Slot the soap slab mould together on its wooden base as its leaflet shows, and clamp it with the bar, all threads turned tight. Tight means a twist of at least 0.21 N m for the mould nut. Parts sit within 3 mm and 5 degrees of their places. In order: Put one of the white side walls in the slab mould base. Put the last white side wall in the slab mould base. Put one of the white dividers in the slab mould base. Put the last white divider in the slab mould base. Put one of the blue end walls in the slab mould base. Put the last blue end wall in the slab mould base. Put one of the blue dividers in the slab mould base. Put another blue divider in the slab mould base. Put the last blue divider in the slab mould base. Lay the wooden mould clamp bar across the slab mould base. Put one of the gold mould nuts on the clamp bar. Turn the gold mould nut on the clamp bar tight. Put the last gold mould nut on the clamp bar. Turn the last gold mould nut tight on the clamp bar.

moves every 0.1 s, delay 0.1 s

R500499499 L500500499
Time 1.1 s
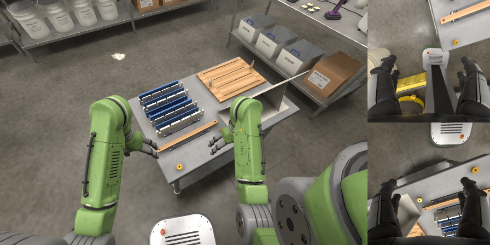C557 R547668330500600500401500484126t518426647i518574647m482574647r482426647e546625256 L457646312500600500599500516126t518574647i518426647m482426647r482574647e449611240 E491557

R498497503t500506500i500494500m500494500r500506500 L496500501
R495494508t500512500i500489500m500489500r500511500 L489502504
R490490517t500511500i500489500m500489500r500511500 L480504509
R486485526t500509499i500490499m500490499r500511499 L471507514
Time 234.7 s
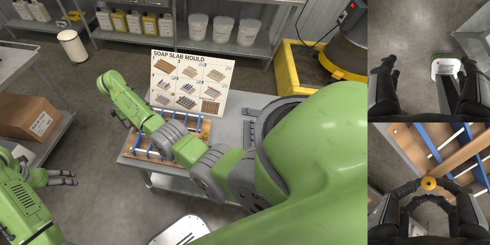C555 R436669367500600500560500420023t519481646i518520646m482505641r482493642e491611312 L383660289500600500584500554126t518574647i518426647m482426647r482574647e434621235 E467555

R500498508500557500500t500512496i500484494r500502499
R502499508500557500500t500511496i500485495m500499500r500501500
R503499507500556501500t500509497i500488496m500502501r500498501
R505499507501557500500t500508498i500490497m500504502r500497502
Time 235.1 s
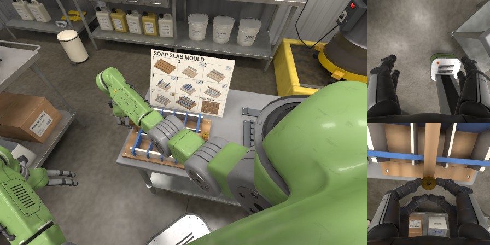C555 R435669371500600500479500402024t518480647i518520646m482505642r482492642e490610315 L383660289500600500584500554126t518574647i518426647m482426647r482574647e434621235 E467555

R507499506500557500500t500507498i499491497m500505501r500496501
R508499504500556500500t500506498i499492498m500505501r500496501
R508499503500556500500t500505498i499493498m500504501r500495501
R509499501500557500500t500506498i499492498r500497501
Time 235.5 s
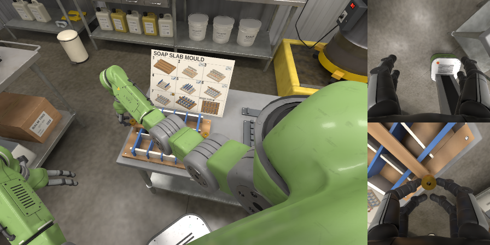C555 R438669374500600500412500452024t518480647i518521647m482510644r482488644e490611317 L383660289500600500584500554126t518574647i518426647m482426647r482574647e434621235 E467555

R510499500500557500500t500509497i499488496m500497499r500502499
R509499498500556500500t500512496i499484495m500492497r500508497
R509499496500556500500t500513496i499483494m500492497r500509497
R508499494500557500500i499484495m500495498r500505498
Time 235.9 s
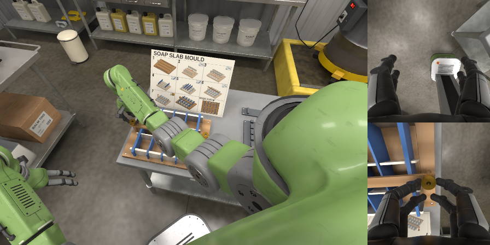C555 R441669374500600500406500535024t518480647i518520647m482509643r482489643e492614316 L383660289500600500584500554126t518574647i518426647m482426647r482574647e433621235 E467555

R507499494500555500500t500511496i499487495m500500501r500501500
R505499494500546500500t500508497i499490497m500503501r500497501
R503499495500536500500t500506498i499493498m500503501r500497501
R502499497500520500500t500502499i500497499m500500499r500499500
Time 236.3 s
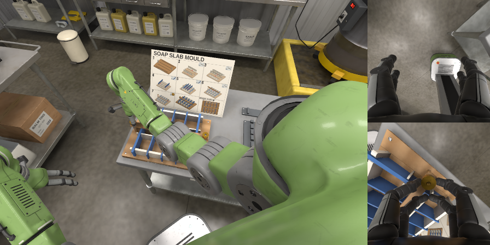C555 R444669372500600500459500591024t518480647i518520647m482507643r482492643e495618314 L383660289500600500584500554126t518574647i518426647m482426647r482574647e433621235 E467555

Rt500501500i500501500r500501499
R501498500500499500500t500499500i500501500m500499499r500501499
R501498500500494500500t500499500i500502500m500501500r500499500
R500499501500484500500t500498500i500502500m500502501r500498501
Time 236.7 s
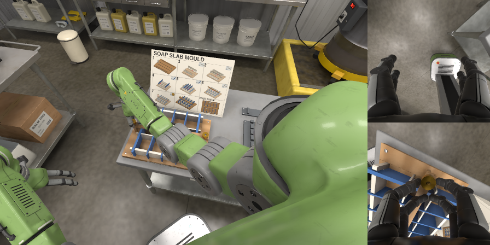C555 R444669371500600500475500597027t518478647i518522647m482507642r482491642e495618314 L383660289500600500584500554126t518574647i518426647m482426647r482574647e433621235 E467555

R499500503500472500500t500495500i500505500m500509502r500491502
R497499504500459500500t500494500i500506500m500515503r500486503
R496499505500450500500t500496499i500504500m500515503r500486503
R495499504500447501500m500512502r500490502
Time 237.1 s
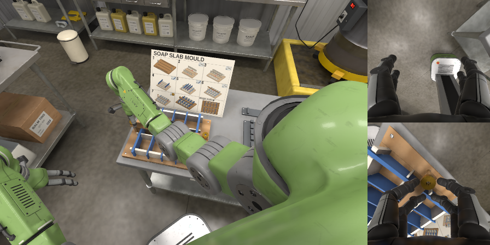C555 R443669373500600500438500579036t518474647i518526647m482515644r482484644e494617315 L383660289500600500584500554126t518574647i518426647m482426647r482574647e433621235 E467555

R494499503500447501500r500494501
R494499501500447500500m500504501
R493499499500446500500
R493499498501447500500
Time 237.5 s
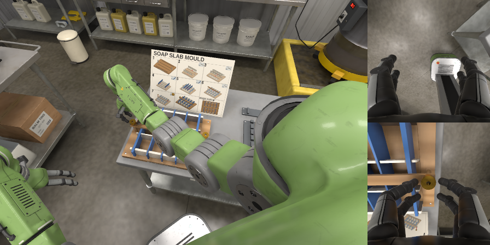C555 R440669374500600499400500500039t518472646i518528647m482526646r482474646e491612317 L383660289500600500584500554126t518574647i518426647m482426647r482574647e433621235 E467555

R493499497501447500500
R494499495500447500500
R495499493500447500500
R497499492500447500500
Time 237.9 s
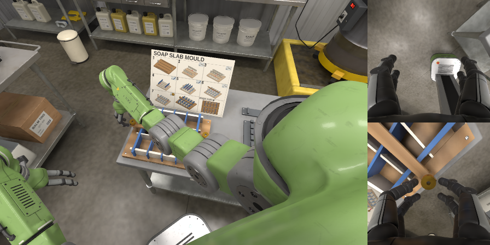C555 R437669373500600500424500435039t518472646i518528647m482527647r482473646e490611317 L383660289500600500584500554126t518574647i518426647m482426647r482574647e434621235 E467555

R498499492500447500500
R500499492500446500500
R501499491500446500500
R503499491500447500500
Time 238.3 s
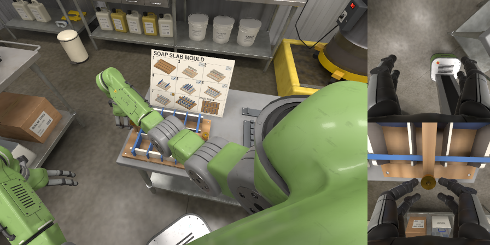C555 R435669370500600500495500400039t518472646i518528647m482527647r482473646e490610315 L383660289500600500584500554126t518574647i518426647m482426647r482574647e434621235 E467555

R504499492500447500500
R506500493500447500500
R507500493500447500500
R508499495500446500500
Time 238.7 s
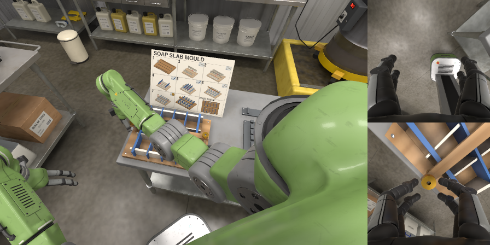C555 R436669367500600501568500427039t518472646i518528647m482527647r482473646e491611312 L383660289500600500584500554126t518574647i518426647m482426647r482574647e434621235 E467555

R509499496500447500500
R509500498500447500500
R509500500500446500500
R509499502500447499500
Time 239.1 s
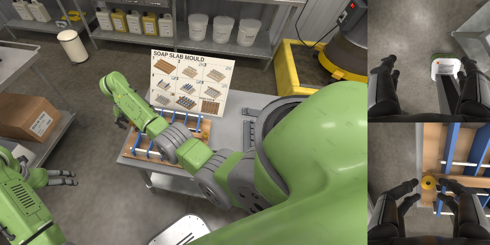C555 R440669365500600500600500500039t518472646i518528647m482527647r482473646e494611310 L383660289500600500584500554126t518574647i518426647m482426647r482574647e433621235 E467555

R509499503500447499500
R508499504500447500500
R506499505500448500500
R504499505500455500500
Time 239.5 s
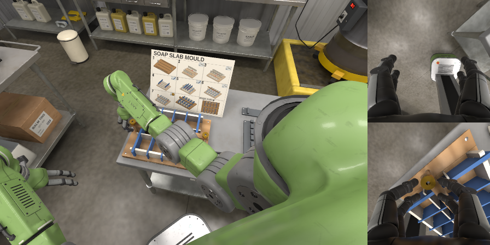C555 R443669367500600500569500572039t518472646i518528647m482527647r482473646e496609310 L383660289500600500584500554126t518574647i518426647m482426647r482574647e433621235 E467555

R503499504500465500500
R502499502500481500500
R502499500500494500500
R501499500500499500500
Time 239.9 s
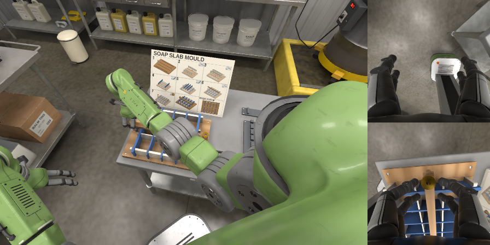C555 R444669369500600500525500597039t518472646i518528647m482527647r482473646e496607311 L383660289500600500584500554126t518574647i518426647m482426647r482574647e433621235 E467555

hold
hold
Rt500502500i500497499m500497500r500502500
R501499498500501500500t500508500i500494499m500495500r500504500
R501499498500504500500t500510500i500495500
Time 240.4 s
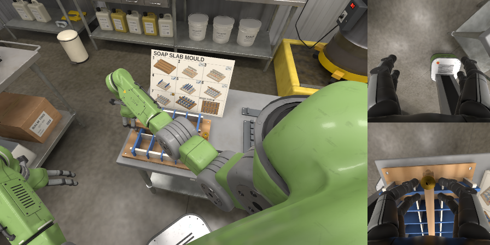C555 R444669369500600500524500597039t518472646i518527647m482527647r482473646e496607312 L383660289500600500584500554126t518574647i518426647m482426647r482574647e433621235 E467555

R501499498500509500500t500504500i500496500m500495500r500504500
R500499497500521500500i500496500m500495500r500504500
R499500495500534500500t500499500i500495500r500504500
R497500494500545500500i500501500r500504500e498503498
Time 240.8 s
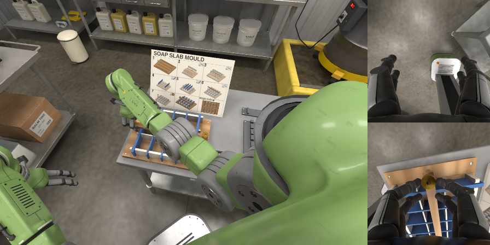C555 R444668368500600500540500592028t518478647i518522646m482521647r482478646e496607311 L383660289500600500584500554126t518574647i518426647m482426647r482574647e433621235 E467555

R495500494500551500500t500512496i500486495m500486495r500513496e497504498
R494499494500553500500t500523491i500472487m500472487r500527488e496504499
R493499496501554500500t500529487i500462480m500466480r500533481
R493499498500555500500t500525488i500466482m500479487r500521488
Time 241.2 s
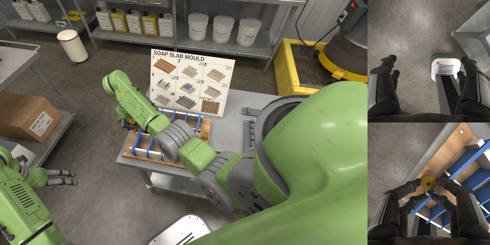C555 R441668366500600500595500532023t518480646i518520646m482505641r482494641e495609310 L383659289500600500584500554126t518574647i518426647m482426647r482574647e433620235 E467555

R493498500500554501500t500522491i500469486m500485493r500515493
R493498501501554500500t500519493i500474490m500490496r500510496
R494498503501554500500t501516494i500477491m500493497r500507497
R495499504500554500500t501514495i500480493m500496498r500505498
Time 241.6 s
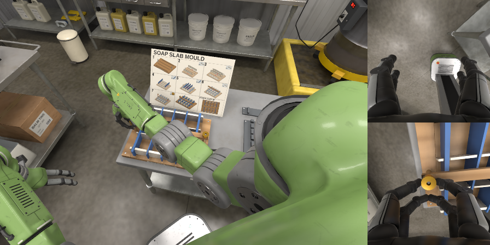C555 R438668366500600500592500462023t518481646i518520646m482504641r482493642e493610311 L383659289500600500584500554126t518574647i518426647m482426647r482574647e433620235 E467555

R496499505500554501500t501511497i500484495m500499500r500501500
R497499506500554501500t500509497i500487496m500502501r500498501
R499499507500554500500t500508498i500489497m500503502r500497502
R501499508500553500500t500506498i500491498m500505502r500495502
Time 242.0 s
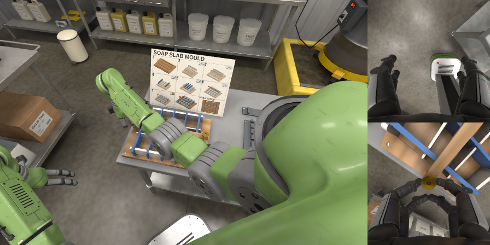C555 R435668368500600500535500406024t519480647i518520647m482506642r482492643e491610314 L383659289500600500584500554126t518574647i518426647m482426647r482574647e434620235 E467555

R502499508500554500500t500505498i500493498m500506502r500494502
R503499507500554500500t500504499i500494499m500506502r500494502
R505499506500554500500i500495498r500495501
R507499505500554500500t500506498i500492497m500501500r500499500
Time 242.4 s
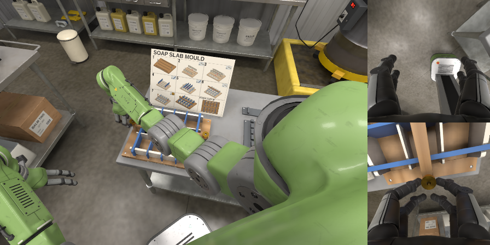C555 R436668372500600500456500410025t518479647i518521647m482512645r482486645e489610316 L383659289500600500584500554126t518574647i518426647m482426647r482574647e434620235 E467555

R508500504500554500500t500507498i500490497m500498499r500502499
R508499503501554500500t500508498i500489497m500496499r500504499
R509499502500554500500t500509497i500486496m500494498r500506498
R509499500500554500500t500510497r500505498
